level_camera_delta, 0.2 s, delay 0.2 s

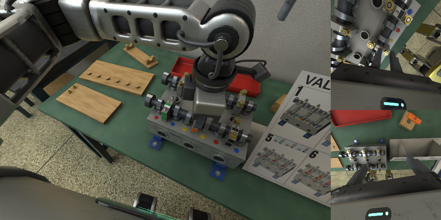R 279 113 296, 0 100 0, 97 0 -25, 110. L 80 299 198, 0 100 0, -16 0 -99, 23. Base. Head 14 53. Camera 471, 0 80 60, 100 0 0

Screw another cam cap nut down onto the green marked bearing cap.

R500500500 L498493500500499500505 B500500500
